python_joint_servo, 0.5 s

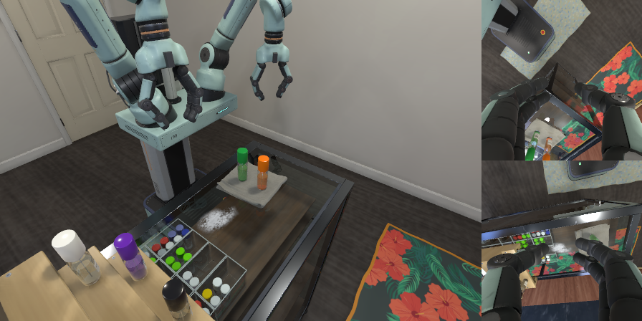R joints 18 0 17 104 -46 80 -94, 498 -365 1191, 17 -4 -99, 24 97 0, 46, tips 0 -35 176, 15 34 178, -15 33 178. L joints -3 25 34 103 -56 85 -110, 498 65 1111, 0 0 -100, 71 71 0, 46, tips 0 35 177, 15 -34 178, -15 -33 178. Torso joints 526. Camera 973 -700 1487, -50 61 -61, 78 63 -1
right.servo_j([0.311, -0.001, 0.291, 1.809, -0.809, 1.391, -1.643])
right.gripper.move(0.046)
right.move_thumb(0.000, -0.035, 0.176)
right.move_index(0.015, 0.034, 0.178)
right.move_middle(-0.015, 0.033, 0.178)
left.servo_j([-0.050, 0.441, 0.587, 1.800, -0.983, 1.475, -1.913])
left.gripper.move(0.046)
left.move_thumb(0.000, 0.035, 0.177)
left.move_index(0.015, -0.034, 0.178)
left.move_middle(-0.015, -0.033, 0.178)
torso.move(0.526)

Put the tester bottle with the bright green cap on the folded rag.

finish()
